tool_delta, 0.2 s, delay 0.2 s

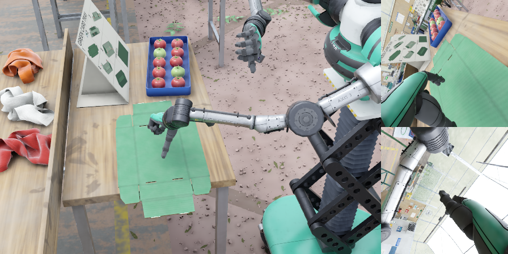R 91 630 1132, -83 3 -55, 53 -24 -81, 0, tips 64 96 80, 23 80 105, 5 84 111, -14 79 106, -32 68 91. L -112 948 1146, -34 94 -4, 19 3 -98, 96, tips 15 12 123, 23 -106 124, 6 -106 125, -10 -40 66, -22 -39 59. Base. Camera 1003, -1 61 79, 100 2 0

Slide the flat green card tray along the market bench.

R503490511504502504501t500500500i500500500m500500500r500500500l500500500 L504501507t500500500i500500500m500500500r500500500l500500500 B500500500
